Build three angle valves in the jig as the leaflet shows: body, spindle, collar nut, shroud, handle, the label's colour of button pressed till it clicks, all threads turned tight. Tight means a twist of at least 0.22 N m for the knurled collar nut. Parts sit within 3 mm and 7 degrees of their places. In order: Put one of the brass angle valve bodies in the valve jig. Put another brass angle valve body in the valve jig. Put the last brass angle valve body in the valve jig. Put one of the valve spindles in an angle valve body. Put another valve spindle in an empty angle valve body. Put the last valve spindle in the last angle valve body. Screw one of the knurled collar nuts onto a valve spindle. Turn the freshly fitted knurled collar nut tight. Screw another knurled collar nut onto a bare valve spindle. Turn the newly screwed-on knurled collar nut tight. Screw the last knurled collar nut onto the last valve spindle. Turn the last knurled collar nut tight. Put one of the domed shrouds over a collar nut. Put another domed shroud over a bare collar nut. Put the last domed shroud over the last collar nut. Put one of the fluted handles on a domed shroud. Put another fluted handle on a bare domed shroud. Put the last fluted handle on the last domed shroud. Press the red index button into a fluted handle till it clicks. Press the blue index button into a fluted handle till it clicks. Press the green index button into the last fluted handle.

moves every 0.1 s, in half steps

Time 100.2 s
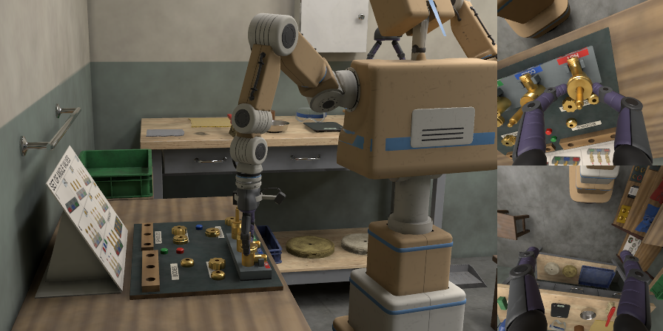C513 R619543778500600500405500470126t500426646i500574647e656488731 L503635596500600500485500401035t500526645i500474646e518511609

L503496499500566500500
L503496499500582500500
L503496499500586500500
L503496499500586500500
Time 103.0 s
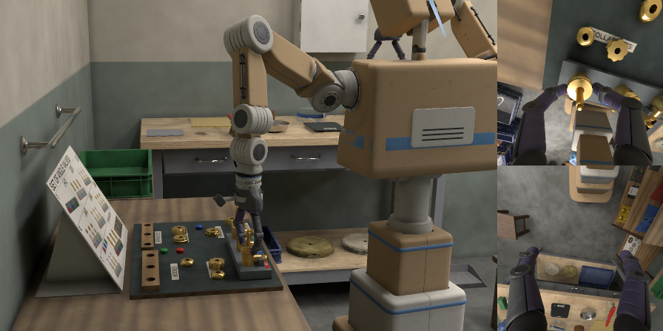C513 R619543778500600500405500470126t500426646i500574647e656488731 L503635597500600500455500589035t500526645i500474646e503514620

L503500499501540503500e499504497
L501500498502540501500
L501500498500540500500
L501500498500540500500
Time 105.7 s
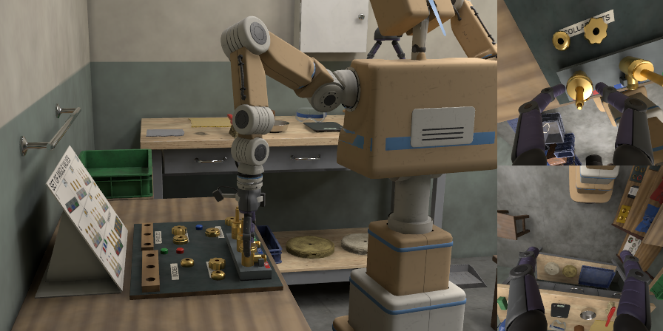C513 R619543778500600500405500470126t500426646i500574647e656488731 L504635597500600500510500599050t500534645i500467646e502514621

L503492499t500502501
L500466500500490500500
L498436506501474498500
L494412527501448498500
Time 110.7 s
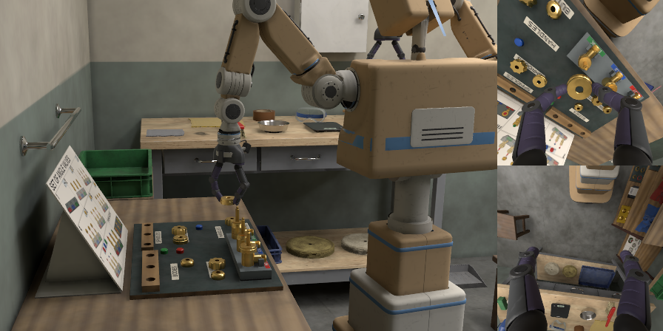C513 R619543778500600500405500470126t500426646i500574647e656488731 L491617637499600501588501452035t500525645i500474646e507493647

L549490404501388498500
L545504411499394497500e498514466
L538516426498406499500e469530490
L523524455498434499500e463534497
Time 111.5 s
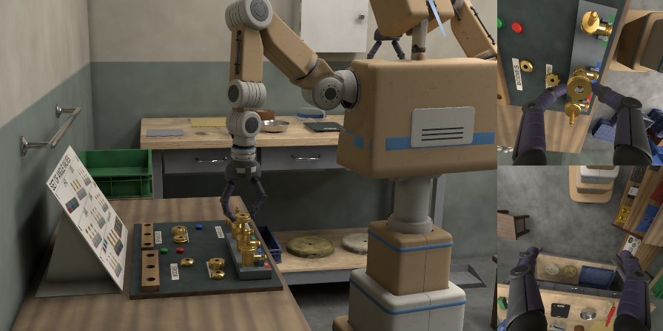C513 R619543778500600500405500470126t500426646i500574647e656488731 L500623619500600500592500538035t500525645i500474646e503500638

hold
L503496499499500502500
L503496499
hold
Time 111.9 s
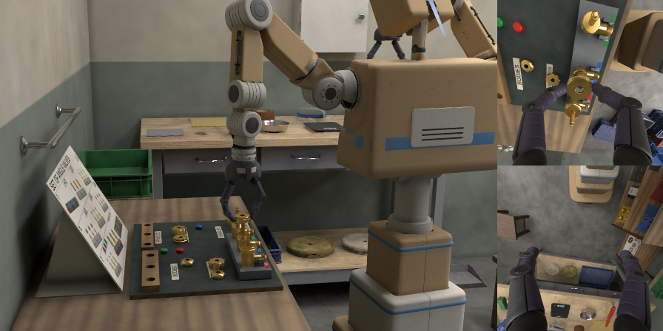C513 R619543778500600500405500470126t500426646i500574647e656488731 L500623619499600500592501538035t500525645i500474646e503500638

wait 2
L503500499
L504504499501500498500
L505506497
L503508497
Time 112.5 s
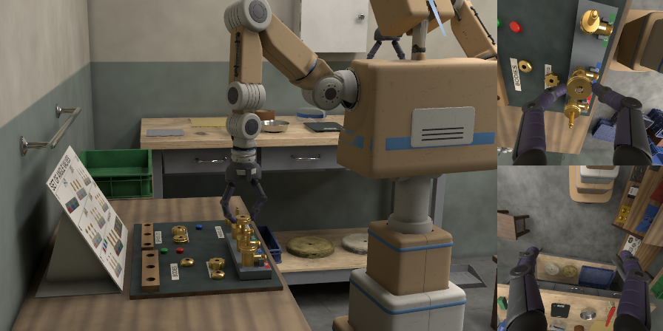C513 R619543778500600500405500470126t500426646i500574647e656488731 L500625619500600500592499538035t500525645i500474646e502501637

L503508499
L503508499
L503508499
L503506499
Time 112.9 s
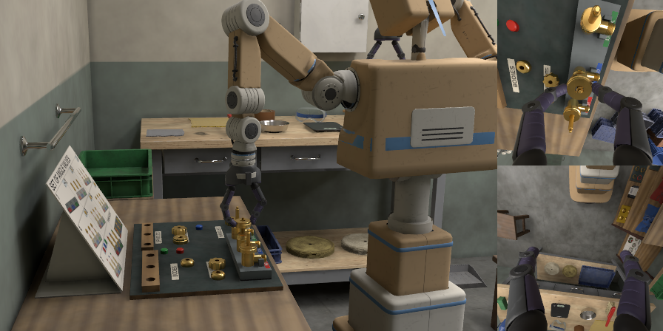C513 R619543778500600500405500470126t500426646i500574647e656488731 L500627619500600500592500538035t500525645i500474646e501503636

L504506499
L504508499
L503508499
L501508498
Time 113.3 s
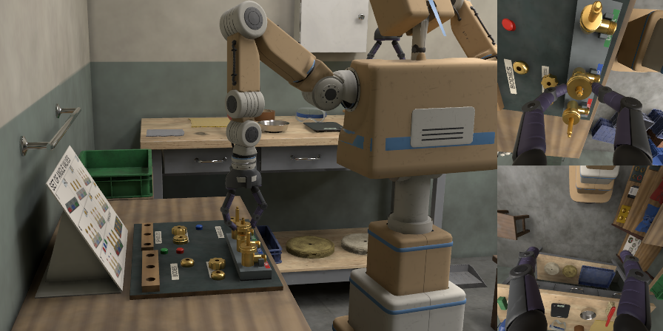C513 R619543778500600500405500470126t500426646i500574647e656488731 L500629619500600500592500538035t500525645i500474646e500505635

L503508499
L503508499
L503506499
L503506499
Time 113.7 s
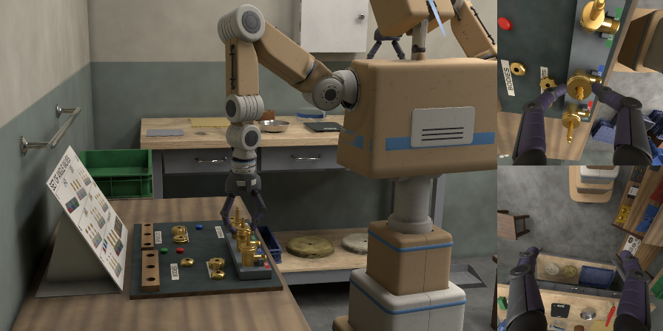C513 R619543778500600500405500470126t500426646i500574647e656488731 L500632619500600500592499538035t500525645i500474646e499507634

L503508499
L503508499
L502506501
hold
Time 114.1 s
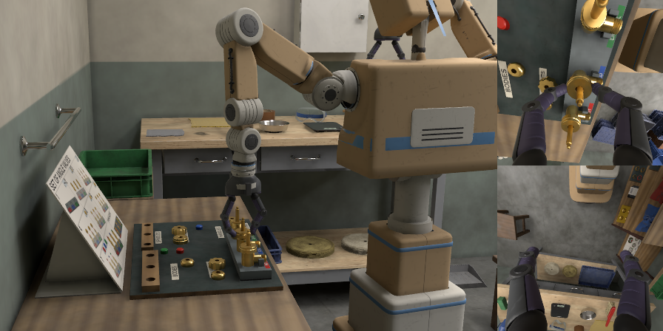C513 R619543779500600500405500470126t500426646i500574647e656488731 L500634619500600500592500538035t500525645i500474646e498509634

hold
hold
L503500499500522500500
L503500497500550500500
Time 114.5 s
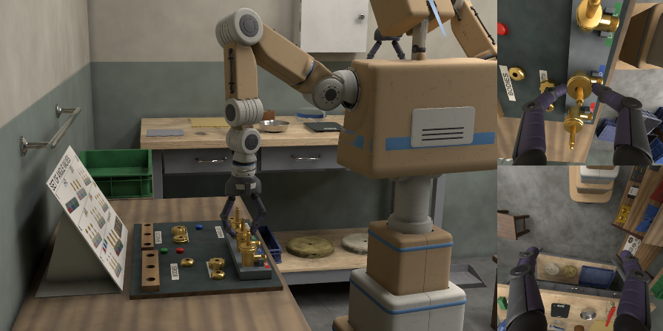C513 R619543778500600500405500470126t500426646i500574647e656488731 L500634619500600500596500528035t500525645i500474646e497509634

L503498499500580500500
L503498499500602500500
L503500499500612500500
L503500499500614500500
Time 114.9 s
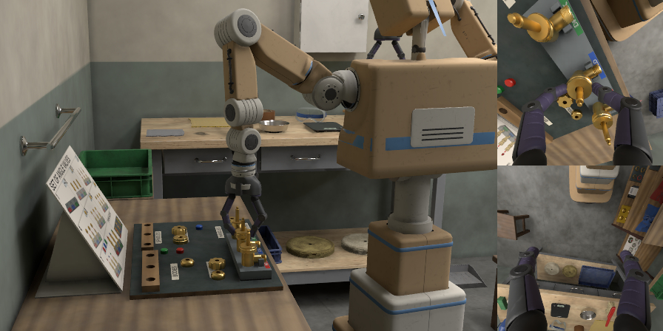C513 R619543778500600500405500470126t500426646i500574647e656488731 L500634619500600500591500458035t500525645i500474646e497510635

L504498499500614500500
L504500499500616500500
L504500499500616500500
L504498499500614500500
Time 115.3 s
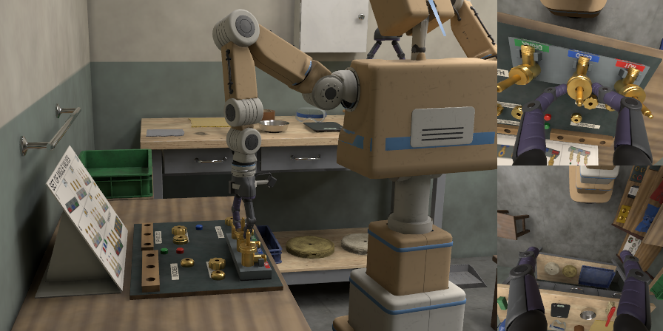C513 R619543779500600500405500470126t500426646i500574647e656488731 L500634619500600500529500404035t500525645i500474646e496510636

L504500499500614500500
L504500499500614500500
L504500499500614500500
L505500497500612500500
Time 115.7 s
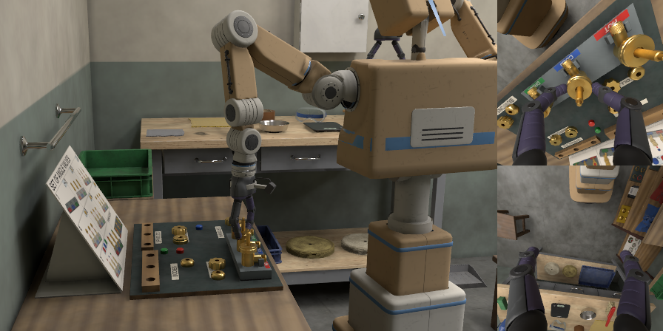C513 R619543778500600500405500470126t500426646i500574647e656488731 L500634619499600500449500414035t500525645i500474646e494511638

L505500497500614500500
L505500497500614500500
L505500497500612500500
L505500497498616499500
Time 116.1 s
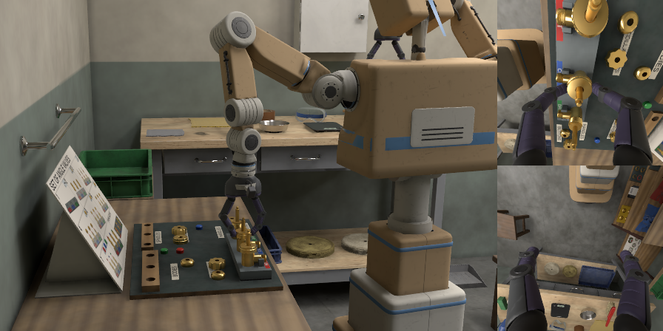C513 R619543779500600500405500470126t500426646i500574647e656488731 L500634619500600500402500479035t500525645i500474646e493512639

L505500497498614499500
L505500497500614500500
L505500497500616500500
L505500497500614500500
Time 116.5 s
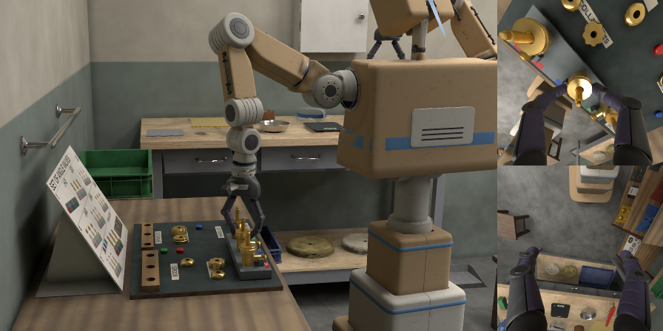C513 R619543779500600500405500470126t500426646i500574647e656488731 L500634620500600500419500559035t500525645i500474646e492513640

L505500497500612500500
L505500497500614500500
L503500497500616500500
L503500497500612500500
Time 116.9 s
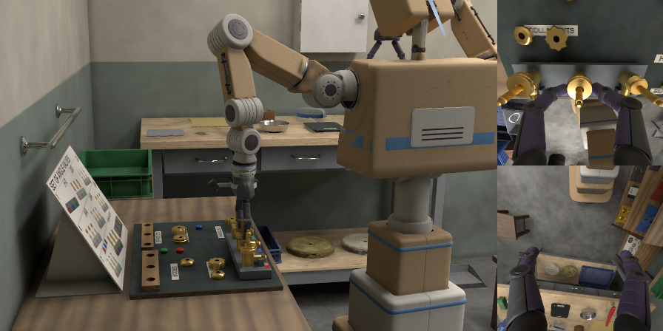C513 R619543779500600500405500470126t500426646i500574647e656488731 L500634620500600500489500599035t500525645i500474646e492514642

L503500497500612500500
L503500497500608500500t500479492i500530488
L503500497500592500500t500493498i500511497
L503500497500568500500t500501500i500499500
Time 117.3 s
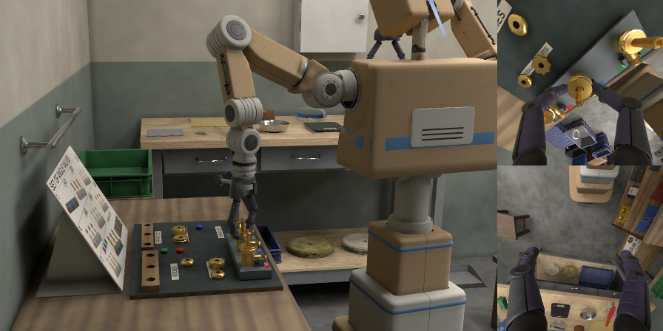C513 R619543779500600500405500470126t500426646i500574647e656488731 L500634620500600500557500582036t500526645i500473646e491514643

L503500497500536500500t500503500i500497500
L503500497500512500500t500503500i500497500
hold
hold
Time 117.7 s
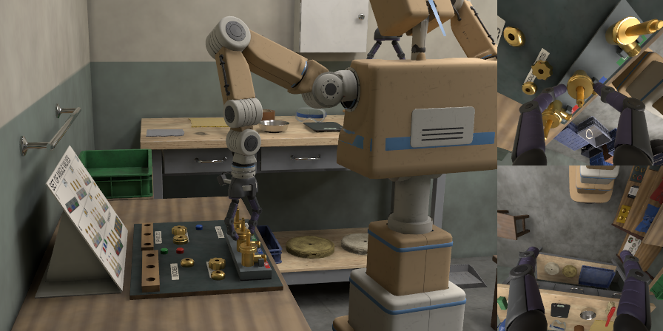C513 R619543778500600500405500470126t500426646i500574647e656488731 L500634619500600500565500576043t500529645i500470646e490515643

L502496501500476500500
L502496501500450500500
L503496499499420502500t500501500
L503498499499400502500t500502501i500499501
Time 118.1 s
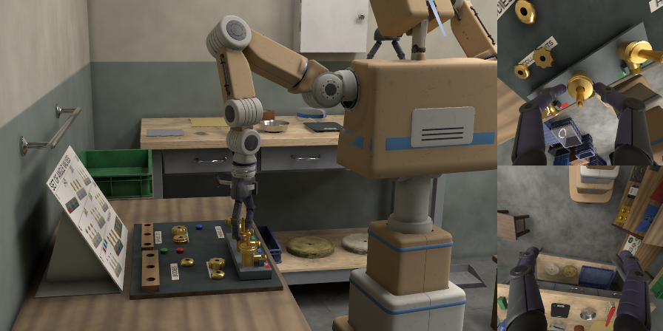C513 R619543779500600500405500470126t500426646i500574647e656488731 L500634619500600500527500596043t500530645i500470646e491514643

L503498499500390500500
L503496499500386500500
L503496499500388500500
L503498499500386500500
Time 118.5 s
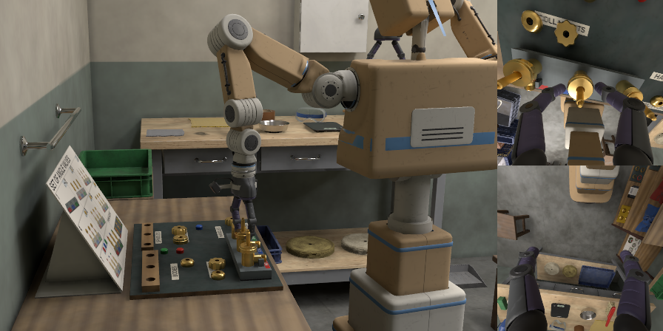C513 R619543779500600500405500470126t500426646i500574647e656488731 L500634619500600500448500585046t500531646i500469647e492513641

L503498499500386500500
L503496499500388500500t500501500
L503496499500384500500i500499500
L503498499500386500500
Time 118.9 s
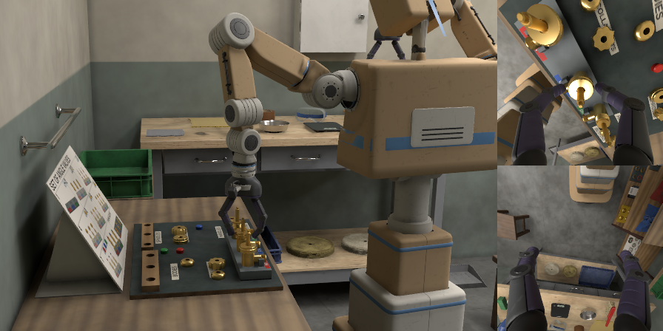C513 R619543778500600500405500470126t500426646i500574647e656488731 L500634619500600500402500519047t500532646i500469647e493513640

L503498499500386500500
L503498499500386500500
L503496499500386500500
L503496499500386500500
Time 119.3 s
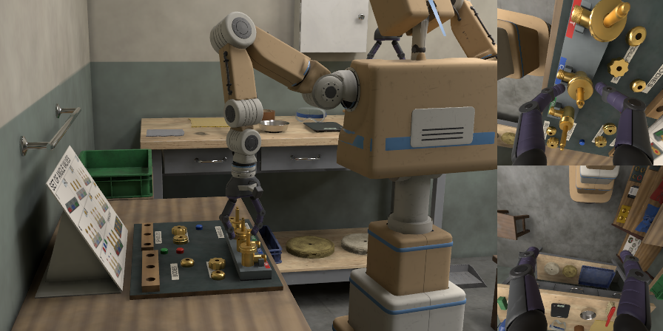C513 R619543778500600500405500470126t500426646i500574647e656488731 L500634619500600500420500440047t500532646i500468647e494512639

L503498499500386500500
L502498501500388500500
L501496498500388500500
L503496499500388500500
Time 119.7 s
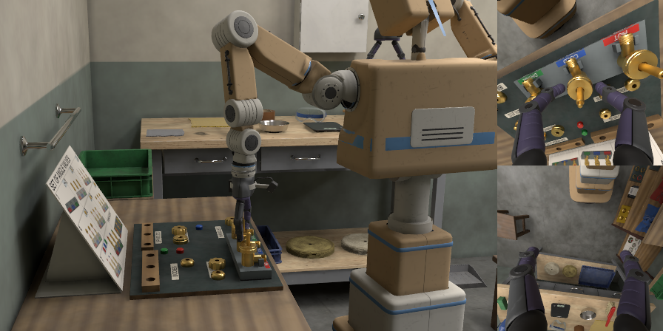C513 R619543778500600500405500470126t500426646i500574647e656488731 L500634619500600500490500401048t500532646i500468647e495511637

L503498499500386500500
L503498499500388500500
L503498499500388500500
L503498499500384500500
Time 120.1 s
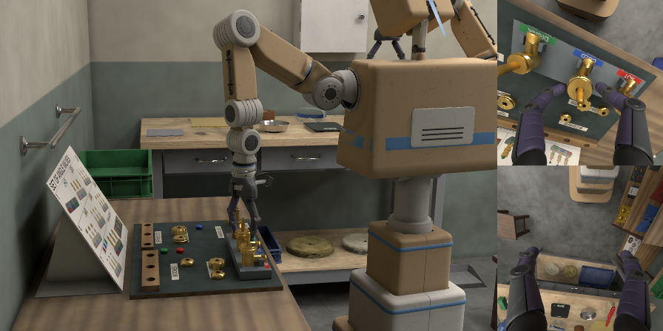C513 R619543778500600500405500470126t500426646i500574647e656488731 L500634619500600500566500425048t500532646i500468647e496510636

L503498499500388500500e501500498
L501496498502388501500
L502496501502386501500
L502496501500388500500t500495500i500505500
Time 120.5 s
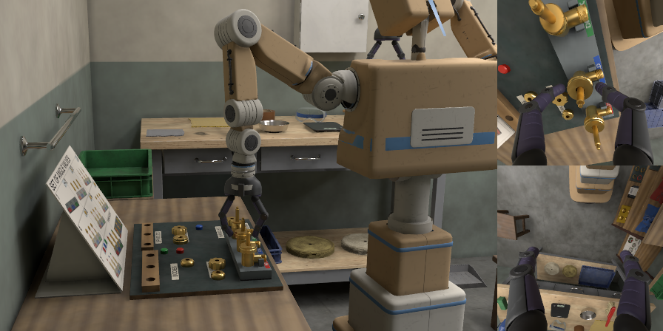C513 R619543778500600500405500470126t500426646i500574647e656488731 L500634620500600500600500497047t500532646i500468647e497510634

L503498499500408500500
L503498499500434500500t500495500i500505500
L503498499500464500500t500496499i500505499
Lt500488497i500517495
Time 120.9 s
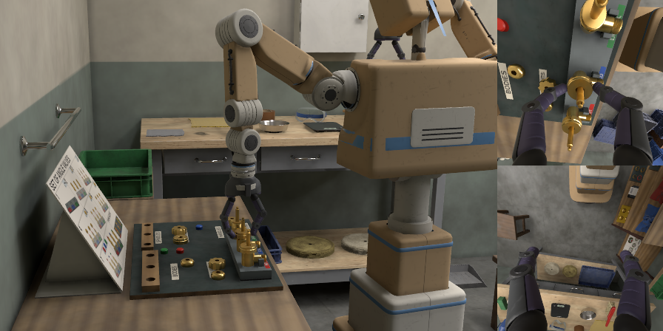C513 R619543778500600500405500470126t500426646i500574647e656488731 L500634619500600500593500537039t500528646i500472647e497509633

Lt500480493i500529489
Lt500479493i500530489
L503496499500504500500t500481494i500527491
L503496499500522500500t500483495i500524492
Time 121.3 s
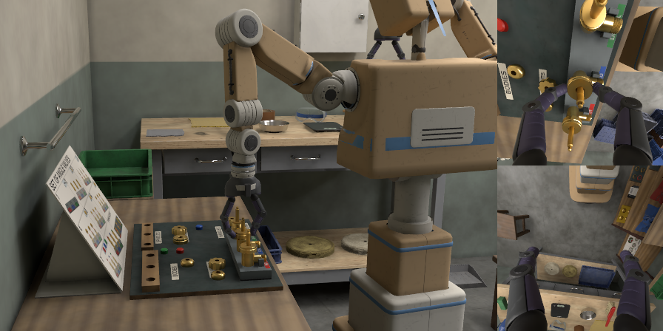C513 R619543778500600500405500470126t500426646i500574647e656488731 L500634619500600500594500535036t500526646i500474646e497510633

L503496499500548500500t500485495i500523492
L503496499500578500500t500486496i500521494
L503496499502600501500t500487496i500520494
L503496499502612501500i500519494
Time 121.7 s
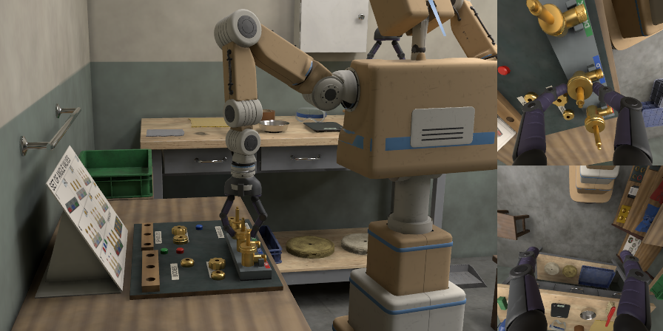C513 R619543778500600500405500470126t500426646i500574647e656488731 L500634619500600501597500475036t500526646i500473646e497510634

L503498499499612502500t500488496i500518494
L502498501499612502500
L502496501500614500500t500488497i500518495
L503496499500612500500t500487496i500519494
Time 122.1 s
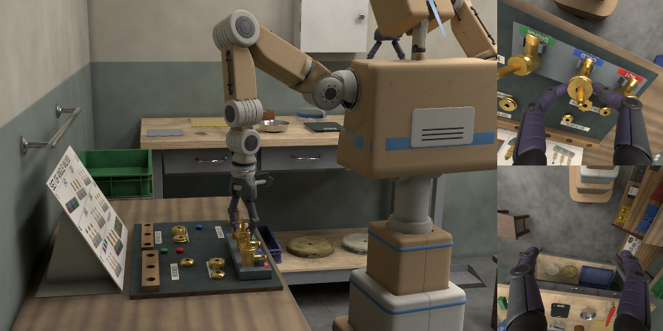C513 R619543778500600500405500470126t500426646i500574647e656488731 L500634620500600500547500412037t500527646i500474646e496510636

L503498499500612500500t500486496i500520494
L503498497500612500500
L503496497500614500500
L503496499500612500500t500487496i500519494
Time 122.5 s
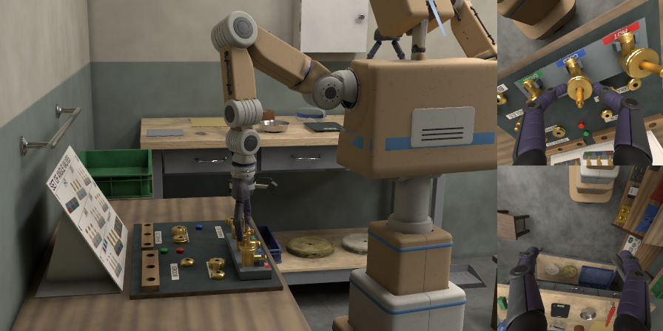C513 R619543779500600500405500470126t500426646i500574647e656488731 L500634620500600500467500406036t500526646i500473646e494511637

L503498499500614500500
L503496499499612502500
L503496499499614502500
L503498497500612500500t500488497i500518495
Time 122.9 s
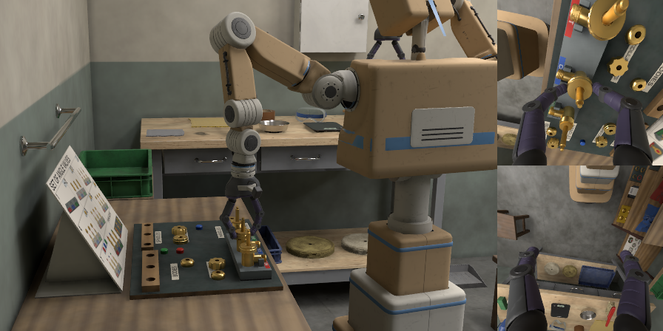C513 R619543779500600500405500470126t500426646i500574647e656488731 L500634620500600500408500460036t500526646i500473646e493512639

L503498497500616500500
L503496497500614500500
L503496499500612500500
L503498499502614501500
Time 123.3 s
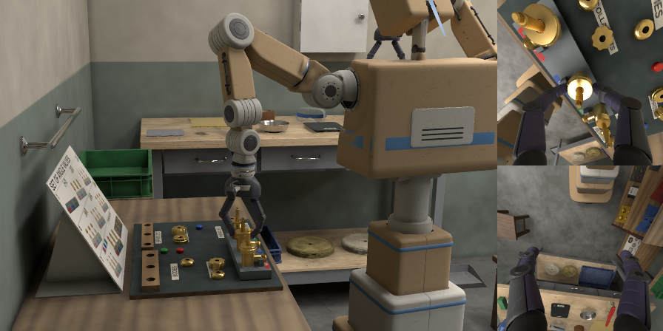C513 R619543778500600500405500470126t500426646i500574647e656488731 L500634620500600500409500541037t500526646i500473647e492513640

L503498497502614501500
L503496497499614502500t500489497i500516495
L503498499499616502500t500489497
L503498499500616500500t500490497i500515496
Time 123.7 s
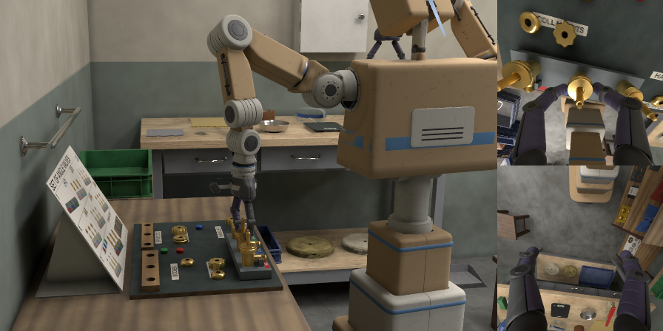C513 R619543779500600500405500470126t500426646i500574647e656488731 L500635620500600500469500595037t500527646i500474646e491514641

L503496499500614500500i500514496
L503498499500612500500
L503498499500612500500t500492498i500511497
L503496499502590501500t500497499i500504499
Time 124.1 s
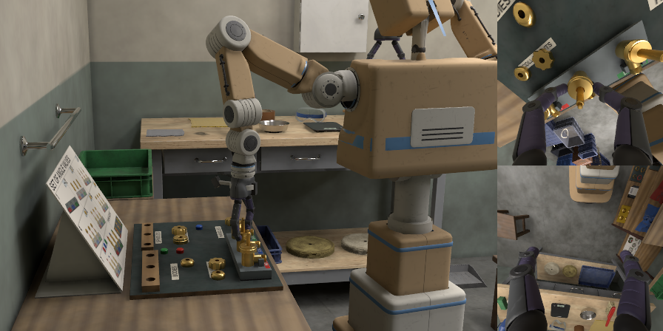C513 R619543778500600500405500470126t500426646i500574647e656488731 L500635620500600500547500588037t500527646i500474647e491515643

L503498499502566501500t500501500i500499500
L503498499500534500500t500503500i500497500
L503496499500514500500t500504500i500496500
L503496499
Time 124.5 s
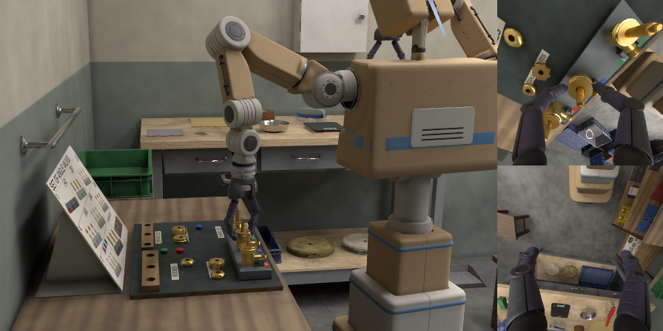C513 R619543778500600500405500470126t500426646i500574647e656488731 L500634620500600500565500576044t500531646i500470647e490515643

hold
L503498499500494500500
L503498499500476500500
L503498499499452502500
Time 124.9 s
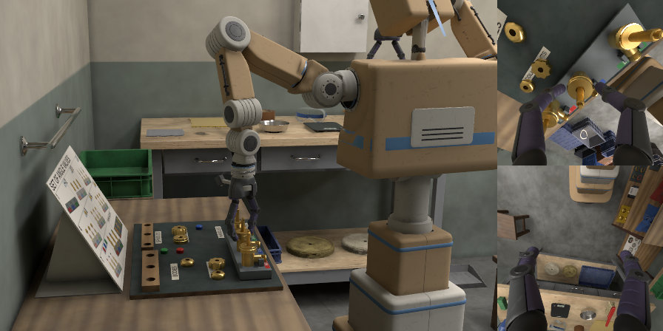C513 R619543778500600500405500470126t500426646i500574647e656488731 L500635620500600500556500583047t500532646i500469647e490515643

L503496499499424502500
L503496499500398500500
L503498499500388500500
L503498499500388500500
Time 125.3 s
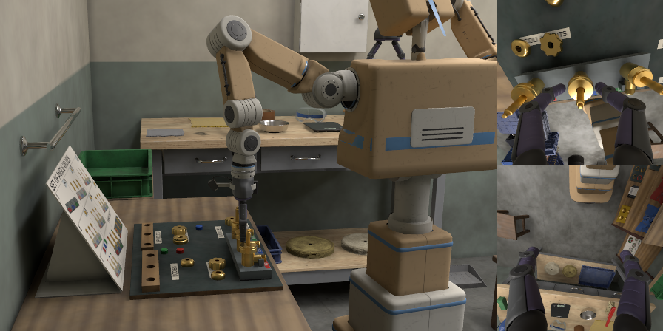C513 R619543778500600500405500470126t500426646i500574647e656488731 L500635619500600500486500599047t500532646i500469647e491514642

L503498499500388500500
L503496499500388500500
L503496499500384500500
L503496499500386500500
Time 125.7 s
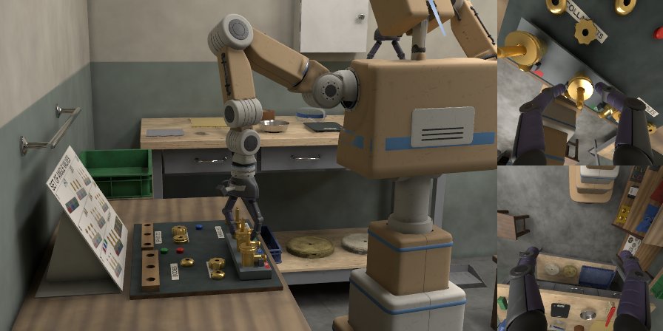C513 R619543778500600500405500470126t500426646i500574647e656488731 L500634619500600500418500557047t500532646i500469647e492513641

L503498499500388500500
L503498499500386500500
L503498499500388500500
L503496499500388500500
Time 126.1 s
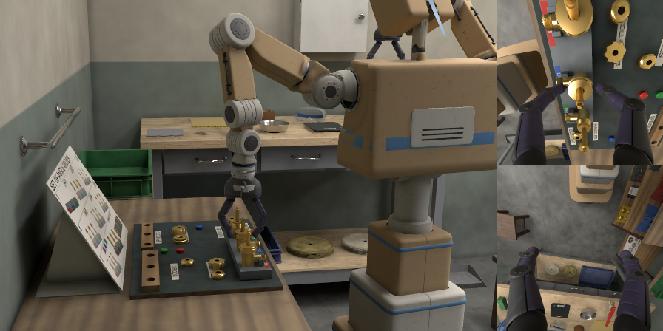C513 R619543778500600500405500470126t500426646i500574647e656488731 L500635619500600500402500478047t500532646i500469647e493513639

L503496499500388500500
L503498499500386500500
L503498499500386500500
L503498499500386500500
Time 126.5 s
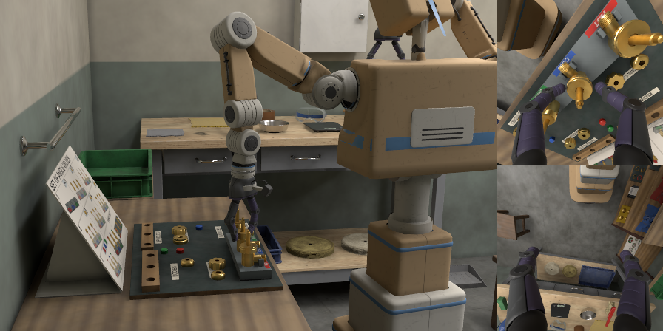C513 R619543778500600500405500470126t500426646i500574647e656488731 L500635619500600500449500414047t500532646i500469647e494512638

L503496499500386500500
L503496499500384500500
L503498499500386500500
L503498499500388500500
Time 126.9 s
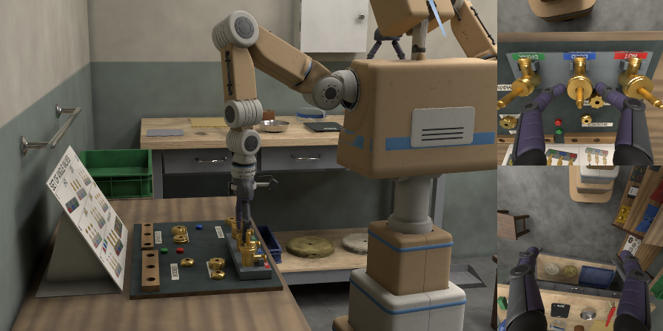C513 R619543778500600500405500470126t500426646i500574647e656488731 L500635619500600500530500405047t500532646i500469647e495511636

L503498499500386500500
L503496499502388501500
L503496499500388500500
L503498499500386500500e501500498
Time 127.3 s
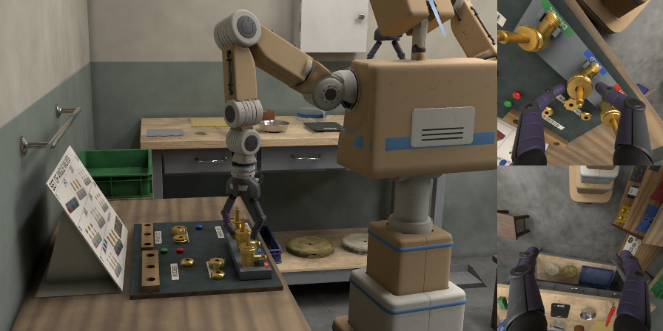C513 R619543778500600500405500470126t500426646i500574647e656488731 L500634619500600500591500458047t500532646i500469647e496510635

L502498501500386500500
L503498499500390500500t500495500i500505500
L503496499500408500500
L503496499500434500500t500495500i500505500
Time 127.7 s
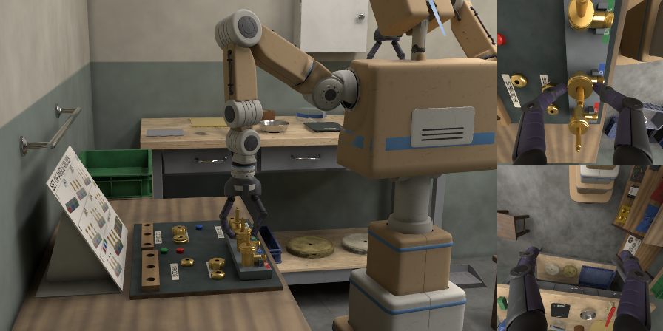C513 R619543778500600500405500470126t500426646i500574647e656488731 L500634619500600500596500528040t500528646i500472647e497510634

L503498499500464500500t500494499i500508498
Lt500485495i500522492
Lt500477491i500533486
Lt500480493i500529489
